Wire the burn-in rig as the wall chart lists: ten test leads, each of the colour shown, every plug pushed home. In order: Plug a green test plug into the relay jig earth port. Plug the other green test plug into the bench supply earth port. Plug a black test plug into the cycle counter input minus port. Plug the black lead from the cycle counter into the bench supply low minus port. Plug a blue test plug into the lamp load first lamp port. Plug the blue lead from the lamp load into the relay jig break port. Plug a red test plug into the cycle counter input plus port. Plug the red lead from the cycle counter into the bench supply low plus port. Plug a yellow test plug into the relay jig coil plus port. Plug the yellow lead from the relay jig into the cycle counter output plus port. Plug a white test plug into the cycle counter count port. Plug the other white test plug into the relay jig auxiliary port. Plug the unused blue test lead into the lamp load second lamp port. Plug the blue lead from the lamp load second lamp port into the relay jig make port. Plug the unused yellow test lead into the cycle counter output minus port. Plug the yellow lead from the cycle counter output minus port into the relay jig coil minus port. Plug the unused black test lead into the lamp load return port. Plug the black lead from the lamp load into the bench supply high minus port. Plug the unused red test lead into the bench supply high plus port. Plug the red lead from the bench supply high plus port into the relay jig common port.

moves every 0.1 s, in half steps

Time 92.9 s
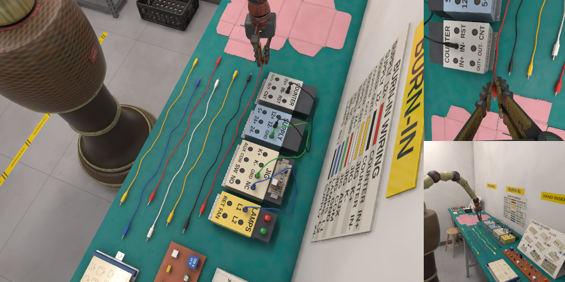C567 R536701415520597490404522516010e449561415

R531438555470460468500
R534448565470460468500
R535452571472460468500
R533458557470460470500
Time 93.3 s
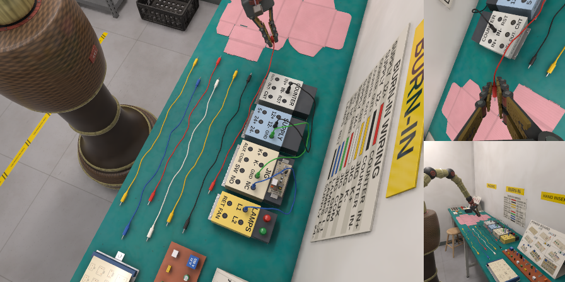C567 R544691429546587480412543481010e442554428

R530460532468462470500
R527464495464464469500
R525466463458466468500
R521470434454468470500
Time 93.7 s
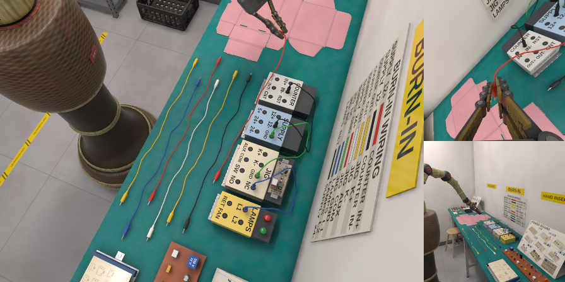C567 R550684427569568473431548446010e432561430

R519474420452470469500
R513480415450474469500
R507484416445478471500
R498490421443482470500
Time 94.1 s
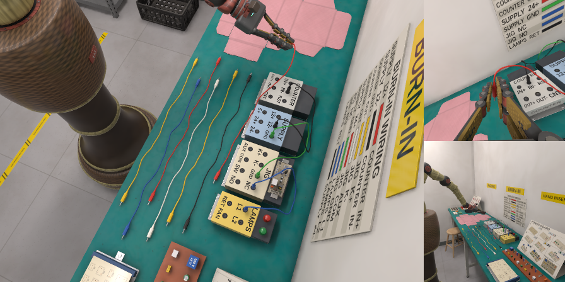C567 R552681410585541467452534419010e425573423

R492498426443486472500
R490514434447488473500
R493528443451492475500
R500546456460496481500
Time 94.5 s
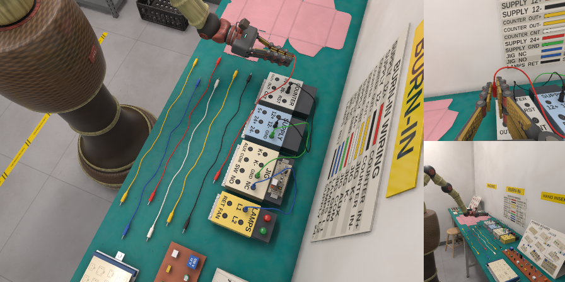C567 R552686398592513464463508408010e425589418

R508556469472498486500
R513550478483500492500
R515538482
R514518486498500498500
